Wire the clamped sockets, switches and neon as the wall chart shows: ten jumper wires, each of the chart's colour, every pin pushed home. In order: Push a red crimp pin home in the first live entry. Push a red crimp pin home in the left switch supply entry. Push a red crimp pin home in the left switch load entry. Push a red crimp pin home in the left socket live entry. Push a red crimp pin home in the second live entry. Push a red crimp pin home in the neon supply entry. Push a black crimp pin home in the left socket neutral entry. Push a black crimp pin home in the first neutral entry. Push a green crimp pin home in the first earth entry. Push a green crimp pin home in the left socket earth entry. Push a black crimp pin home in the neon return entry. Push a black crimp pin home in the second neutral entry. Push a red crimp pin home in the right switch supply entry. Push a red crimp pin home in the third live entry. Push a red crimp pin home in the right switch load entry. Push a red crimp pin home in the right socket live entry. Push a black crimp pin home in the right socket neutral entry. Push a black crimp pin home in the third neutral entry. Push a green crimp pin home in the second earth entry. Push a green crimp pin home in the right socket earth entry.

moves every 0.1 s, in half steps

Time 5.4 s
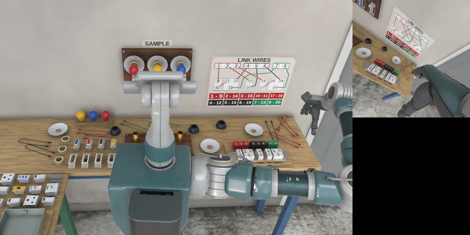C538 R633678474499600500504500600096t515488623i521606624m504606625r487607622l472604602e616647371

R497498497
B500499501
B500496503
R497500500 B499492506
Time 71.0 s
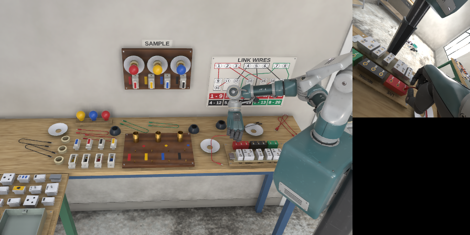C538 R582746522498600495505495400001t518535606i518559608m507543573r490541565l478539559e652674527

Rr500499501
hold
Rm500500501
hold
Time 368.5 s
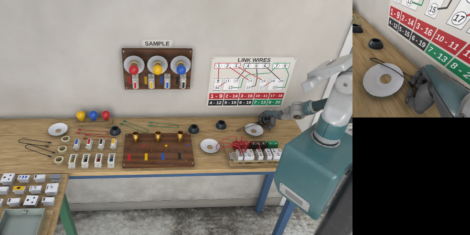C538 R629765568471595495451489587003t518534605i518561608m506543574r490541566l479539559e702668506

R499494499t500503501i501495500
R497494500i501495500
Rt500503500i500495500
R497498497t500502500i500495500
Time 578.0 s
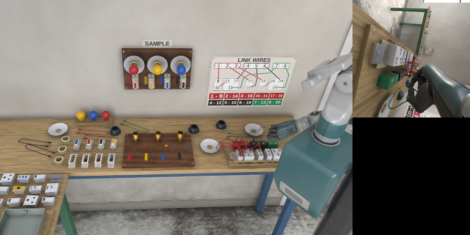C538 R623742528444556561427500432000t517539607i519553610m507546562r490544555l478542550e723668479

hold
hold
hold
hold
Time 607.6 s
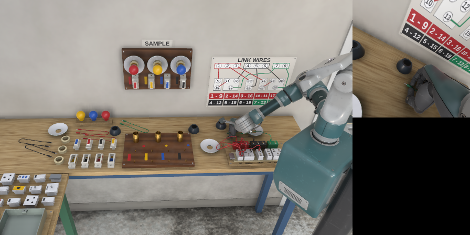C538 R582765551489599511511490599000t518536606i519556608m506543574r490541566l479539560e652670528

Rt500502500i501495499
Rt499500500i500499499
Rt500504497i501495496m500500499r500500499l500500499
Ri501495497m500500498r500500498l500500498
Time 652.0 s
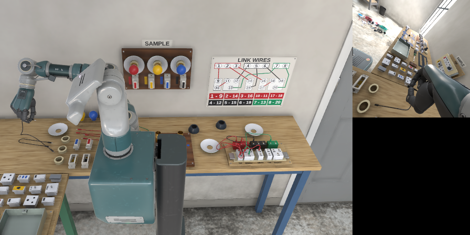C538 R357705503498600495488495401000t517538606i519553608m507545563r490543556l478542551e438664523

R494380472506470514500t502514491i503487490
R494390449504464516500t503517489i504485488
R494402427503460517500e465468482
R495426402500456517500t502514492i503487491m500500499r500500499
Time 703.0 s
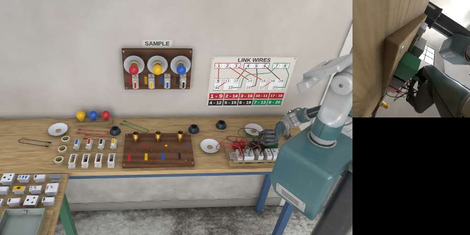C538 R609746524402518504496498400000t517538607i519552608m507545563r489544556l478542551e697675508

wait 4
R500502497
R500504497
R500508497
R499508499
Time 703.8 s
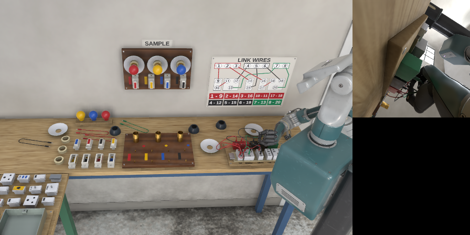C538 R609747524402518504496498400000t517538607i519552608m507545563r489544556l478542551e697676508

R500506497
Rt502516490i503485489
Rt503519488i504482487
Rt504521486i505480485
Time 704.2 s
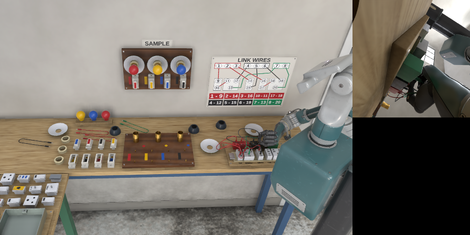C538 R609747524402518504496498400000t517538607i519552608m507545563r489544556l478542551e696676508

Rt504523483i505478482
Rt505526480i506476479
Rt506528478i507475477
hold
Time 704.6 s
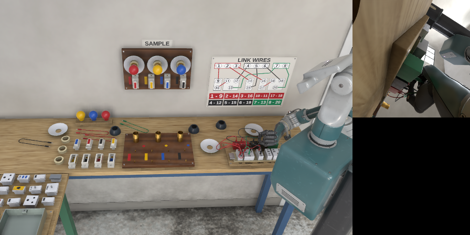C538 R609747524402518504496498400000t517539607i519552608m507545563r489544556l478542551e696676508

R499504496
R499506496
hold
hold
hold
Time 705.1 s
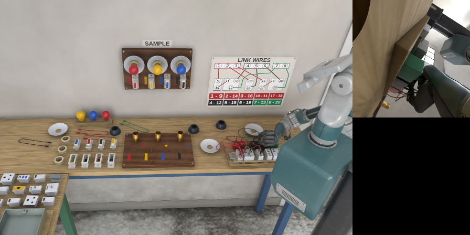C538 R609748524402518504496498400000t517539607i519552609m507545563r489544556l478542551e696676509

R500504497
R500506497
R500508497
hold
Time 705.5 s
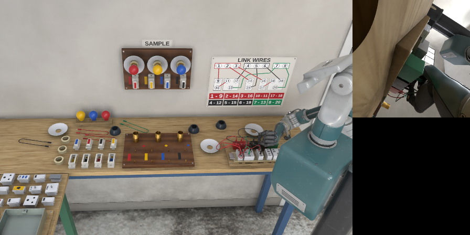C538 R609748524402518504496498400000t517539607i519553609m507545563r489544556l478542551e696677509

hold
R499504496t506527478
R499502496500500497500t504521485i505480484m500500502r500499502l500499501
R499498499498500487500t502508494i502494494m500499504r501498506l501499503
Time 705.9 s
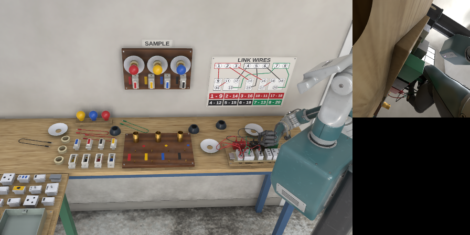C538 R609748524402520504496498400000t517539607i519552609m507545564r490543557l478541552e696676509

R499496499498500473500t501498499i500505499m500497508l501497506
R499492499497498458500t501496499i499506499m500499509l501498507
R499488496495498448500i498506500r500500502
R496486496495498439500t500497501i499503500m500501504r499500502
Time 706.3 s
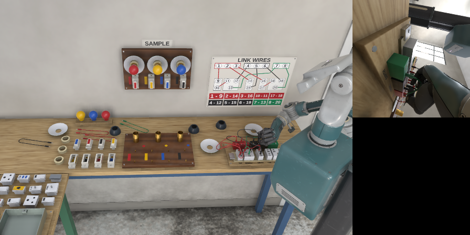C538 R609748524411545502496497400000t518536606i519559608m507543573r490542562l479539558e699672507

R494486497495498431500t500499501
R493488499495498428500i500499500r500500502e473482524
R493490499495498428500e456484536
R493492499495498428500e444480543
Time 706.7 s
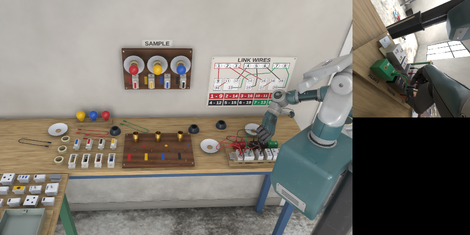C538 R609747524444583498497496400001t518535607i518559608m507543575r490541564l479539559e694668511

R496494499495498428500r500499501e432482546
R496494499497500435500
R496498496498500445500r500499501
R496498496497498460500
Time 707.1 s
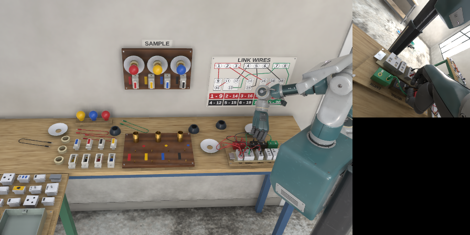C538 R610747524491600496496496400001t518535607i518559608m507543574r490540566l479539559e680665520

R497500497498498473500
R500500497500500486500
hold
Rm499500500
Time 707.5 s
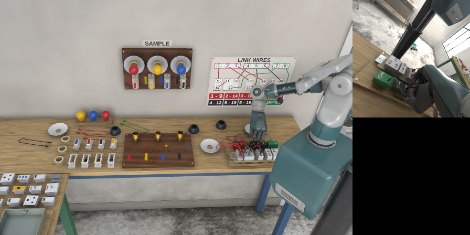C538 R610747524500600495496495400001t518535607i518559608m507543574r490540566l479539559e674664522

hold
hold
R500500497t500504500i501495500
R503502497
Ri501495500
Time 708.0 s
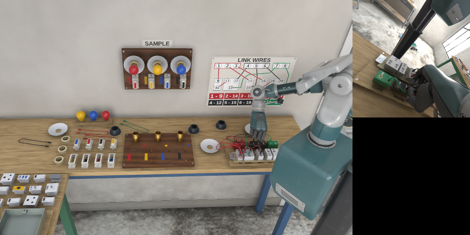C538 R610747524500600495496495400000t518538607i519555608m506543574r490540566l479539559e674664522

R501502499t500502500i500495500
Rt500503500i500495500
Rt499504500i500495499
R500502497t500504499i501496498
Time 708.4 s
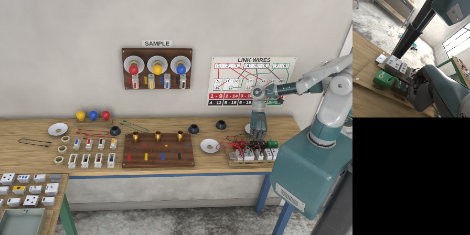C538 R611747524500600495496495400000t517540607i519551609m506543574r490540566l479539559e674664522

R500506497t500505499
R500516497t500505499i500499499
R500526497t501505497i501495497
R501534496499500499500t502515490i503485490m501500497r500500498l500501498
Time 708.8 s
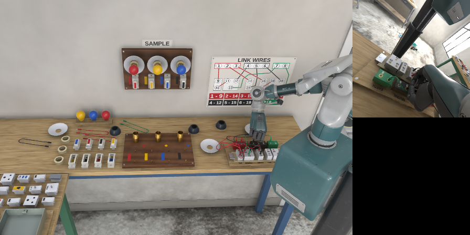C538 R610749524499600495496495400000t518542605i520552607m506543574r490540566l479539559e674665522

R503540497t504523483i505477482r500500497l501500497
R503538500t504525481i505476481m500500497r500500497l501501497
Rt505525482m500500497r500500497l501501498
Rt505524483i505476483m500500497r500500497l500500498
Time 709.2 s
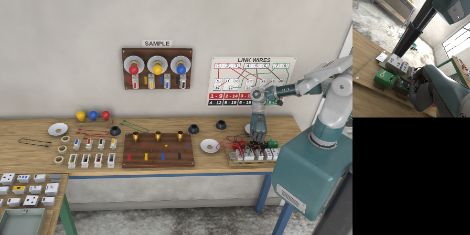C538 R611750524500600495496495400000t518543603i520551605m506544570r490540562l479540556e673666523

R500528497t505524484m500500497r500500497l500500498
Rm500500497r500500497l500500498
Rm500500497r500501497l500501498
R499530499m500500497l500501498
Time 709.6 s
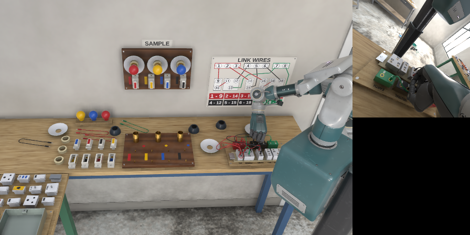C538 R611750524500600495496495400000t518543603i520551605m506544566r490541558l479540553e673666523

R499532499m500500497r500501498l500501498
Rm500501498
Rm500501498r499501499l500501499
hold
Rr500501499
R499530499r500501499
R499516499
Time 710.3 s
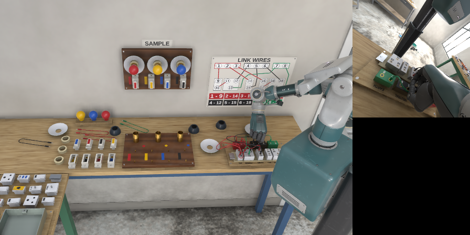C538 R611750524500600495496495400000t518543603i520551605m506545563r490542556l478542551e673666523

R499502499
R499496499t505524483
R497492497i505476481
Rt506524481i506477480
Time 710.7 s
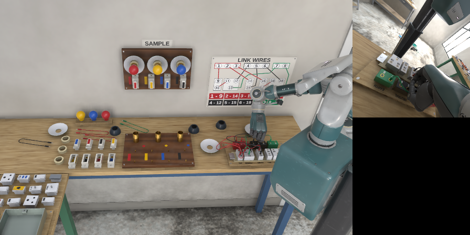C538 R611749524500600494496495400000t517543605i520550607m506545563r490543556l478542551e674666522

R497494494t506525480i506477479
Ri506477478
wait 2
Rt504518486i504483485m500500502r500499502l500499501
Rt502503496i501498495m500499507r500498506l501499503
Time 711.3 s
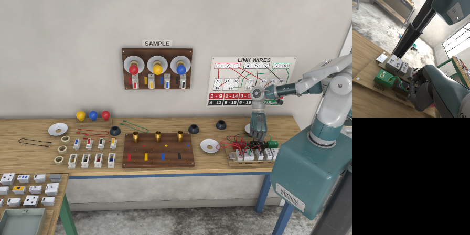C538 R611749524500600495496495400000t517543605i519550607m506545563r490542556l478542551e674665522

Rt501492501i499510500l501498507
Rt501490502i498512501m500499508l500499504
Rt501489503i498510502r500500502
Rt500495501i499504501r500500502l500500502
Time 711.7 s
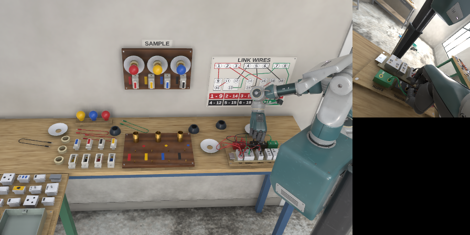C538 R610748524500600495496495400004t518533607i518561608m507543572r490541562l478540556e674665522

Rt500499500m500500502r500500502
R500496497i500499500r500500502
R499478499500496500500r500500502
R494456500501490501500r500500502l501500501
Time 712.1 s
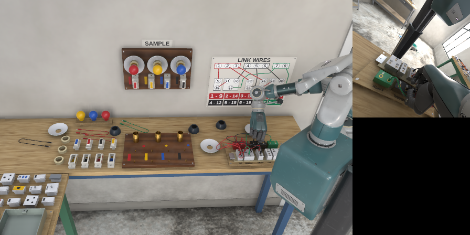C538 R611748524500600495496495400005t518532607i518562608m507543574r490541564l478540558e674665522

R484440502501478501500
R477434506501464501500l500499501
R468440510500452503500e452470514
R466450512501448504500
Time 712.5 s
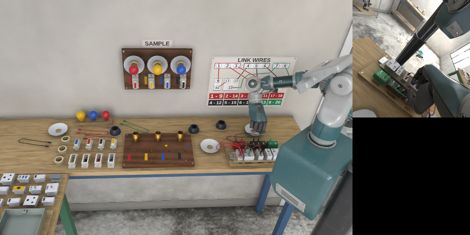C538 R606734526499600495521495402005t518532607i518561608m507543574r490540566l478539560e668660524

R466462512501446504500
R466474512500444503500
R466484512500444503500
R466490512500444503500
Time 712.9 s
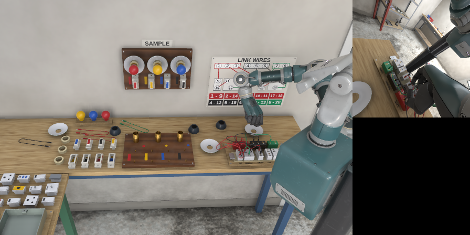C538 R599728529498600494558497419005t518532607i518561608m507543574r490540566l478539560e655657527

R468494513500446503500
R465498513500446503500
R465500513500446503500e443486500
R466500512500444503500e441474498
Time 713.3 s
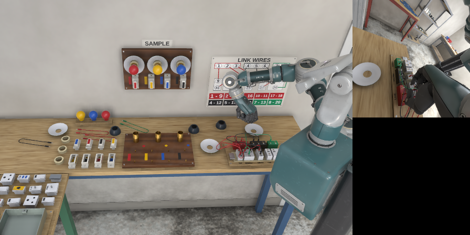C538 R592728532498600492585498448005t518532607i518561608m507543574r490540566l478539560e644655527

R466502514499444504500e448480496
R466506514497444503500e453494496
R466508514499444501500e456500496
R468510513499446501500e462502496
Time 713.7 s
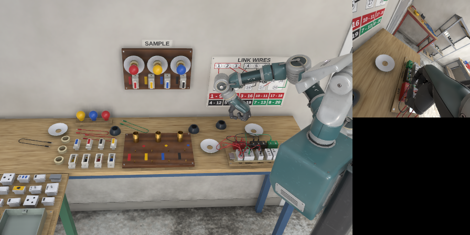C538 R584729536500599490599499487005t518532607i518561608m507543574r490540566l478539560e633653527

R472512512499452501500e467502496
R476512510499460501500
R480508506499470501500
R486506503500480500500
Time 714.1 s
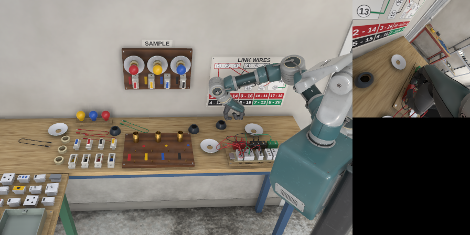C538 R579731538502599488599500516005t518532607i518561608m507543574r490540566l478539560e628653526

R494502500500490500500
R499500499
hold
hold
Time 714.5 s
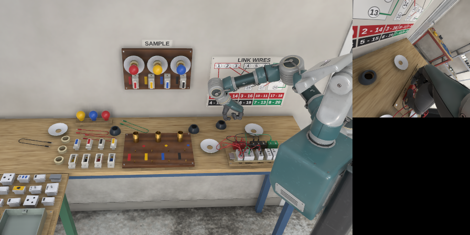C538 R578732539503599488598500521005t518532607i518561608m507543574r490540566l478539560e627653526

B501501500
B504505501
B511513504
B519523507
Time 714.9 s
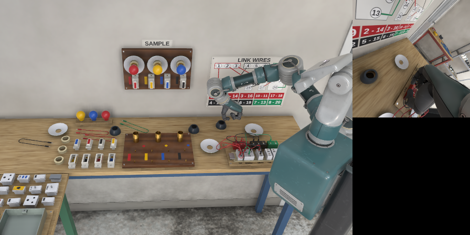C538 R576732539502599488598500521005t518532607i518561608m507543574r490540566l478539560e624653526

R493500496 B527532510
B534540511
B538546513
B541549514
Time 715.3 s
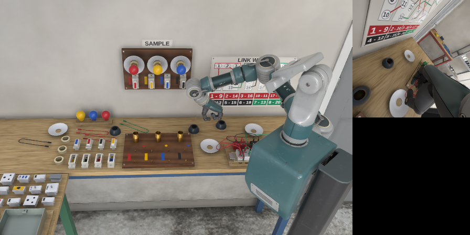C538 R550732538503599488597500524005t518532607i518561608m507543574r490540566l478539560e599653526

B542551515
B542550514
B540549514
B536544513
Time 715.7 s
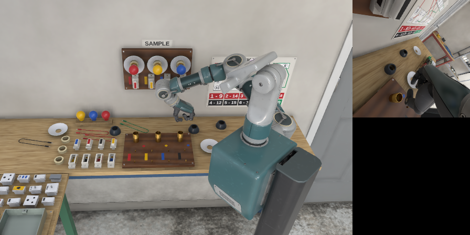C538 R517732535504599488596500528005t518532607i518561608m507543574r490540566l478539560e567653526

B532539511
B526531509
B519523507
B511514504
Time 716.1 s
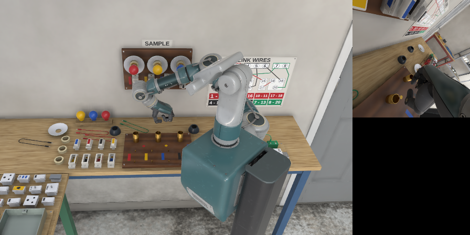C538 R496732533504599488595500531005t518532607i518561608m507543574r490540566l478539560e545653525

B505506502
B506505502
B513512505
B524523508
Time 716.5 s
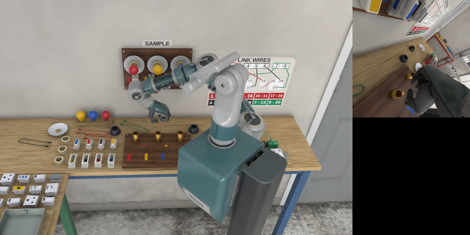C538 R491731532503599488595501532005t518532607i518561608m507543574r490540566l478539560e540653525

B533532511
B539538514
B543543515
B546546516
